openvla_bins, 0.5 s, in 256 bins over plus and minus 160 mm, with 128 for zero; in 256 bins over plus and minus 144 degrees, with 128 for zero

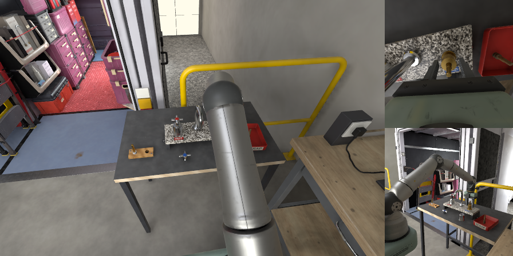R 127 -24 939, 0 72 70, 100 -1 1, 51. Base. Head -8 44. Camera 736, 0 -72 -70

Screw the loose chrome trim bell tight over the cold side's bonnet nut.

128 95 94 128 105 106 139 128 128 128 128 128
